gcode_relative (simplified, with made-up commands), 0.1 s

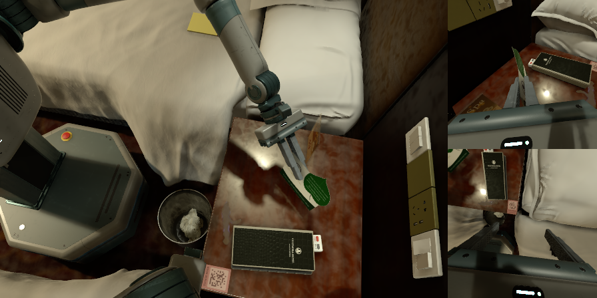R 654 -308 299, 0 0 -100, 0 -100 0, 128. L 860 63 115, 58 -58 -57, -71 -71 0, 12. Camera 706 -284 904, -8 43 -90, 98 21 1

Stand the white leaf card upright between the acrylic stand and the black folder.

T2 G91 G1 X2.2 Y-1.9 Z-6.7 A0.0 B0.0 C0.0 S10.6
